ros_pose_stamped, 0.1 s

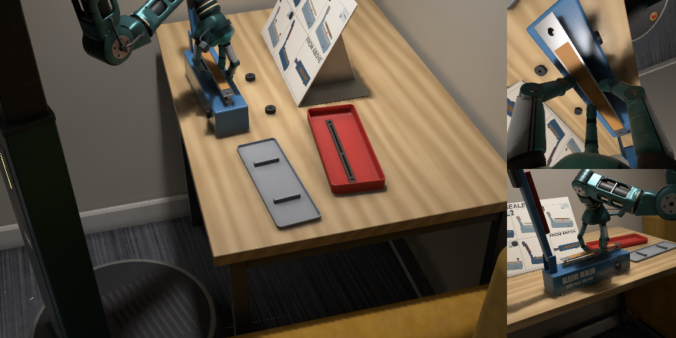R 383 18 111, 0 0 -100, -27 96 0, 46, tips 0 -36 152, 19 11 153, -32 18 152. Base. Camera -358 -1425 1056, 39 69 -61, 85 -53 -5
pose: {position: {x: 0.3833, y: 0.0177, z: 0.1109}, orientation: {x: -0.139, y: 0.990, z: 0.002, w: 0.001}}
gripper: {position: 0.0463}
thumb: {thumb_x: 0.0000, thumb_y: -0.0362, thumb_z: 0.1524}
index: {index_x: 0.0186, index_y: 0.0108, index_z: 0.1535}
middle: {middle_x: -0.0317, middle_y: 0.0183, middle_z: 0.1524}
base: {forward: 0.0000, left: 0.0000, turn_left: 0.000}

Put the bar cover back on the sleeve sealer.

pose: {position: {x: 0.3828, y: 0.0175, z: 0.1063}, orientation: {x: -0.139, y: 0.990, z: 0.002, w: 0.001}}
gripper: {position: 0.0317}
thumb: {thumb_x: 0.0000, thumb_y: -0.0342, thumb_z: 0.1519}
index: {index_x: 0.0041, index_y: 0.0021, index_z: 0.1459}
middle: {middle_x: -0.0303, middle_y: 0.0178, middle_z: 0.1527}
base: {forward: 0.0002, left: 0.0000, turn_left: 0.000}
